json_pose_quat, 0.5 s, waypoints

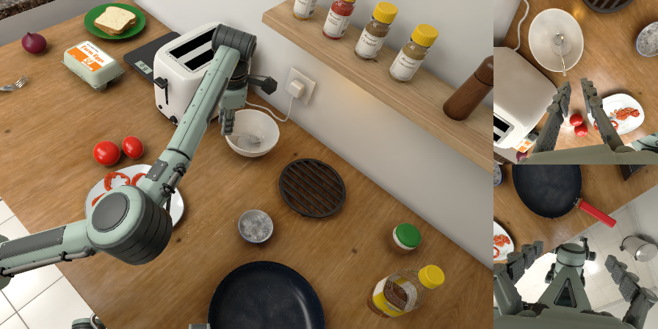R 481 27 267, 0 0 -100, 0 -100 0, 116. L 528 563 166, 2 12 -99, 18 -98 -12, 22. Camera 475 35 786, 13 55 -82, 99 -4 13
{"right": {"position": [0.481, 0.027, 0.267], "rotation": [0.001, -1.000, 0.000, 0.000], "gripper": 0.116}, "left": {"position": [0.528, 0.563, 0.166], "rotation": [0.061, -0.994, -0.091, -0.015], "gripper": 0.022}}

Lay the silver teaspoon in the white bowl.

{"done": true}
